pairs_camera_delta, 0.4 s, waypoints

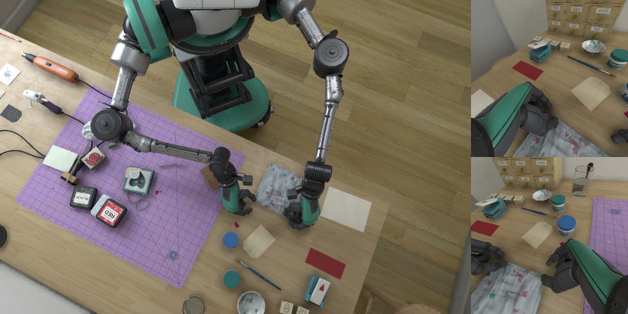R 51 156 1021, 64 23 74, -37 93 3, 10, tips 15 29 124, 15 64 126, 6 44 74, -10 40 66, -21 39 59. L 174 200 1013, -47 32 82, -46 -89 8, 10, tips 15 -29 124, 15 -64 124, 6 -44 75, -10 -40 66, -21 -39 59. Camera 1046, 0 -27 -96

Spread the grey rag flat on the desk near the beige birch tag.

R: position x=-35 y=-2 z=-27 rotation rx=-11.2 ry=-3.8 rz=+1.6 grip=-1 thumb thumb_x=+0 thumb_y=+0 thumb_z=+0 index index_x=+0 index_y=+0 index_z=+0 middle middle_x=+0 middle_y=+0 middle_z=+0 ring ring_x=+0 ring_y=+0 ring_z=+0 little little_x=+0 little_y=+0 little_z=+0 | L: position x=+20 y=+18 z=-31 rotation rx=-10.0 ry=-3.9 rz=+0.9 grip=+2 thumb thumb_x=+0 thumb_y=+1 thumb_z=+0 index index_x=-1 index_y=-4 index_z=+2 middle middle_x=+0 middle_y=+0 middle_z=+0 ring ring_x=+0 ring_y=+0 ring_z=+0 little little_x=+0 little_y=+0 little_z=+0
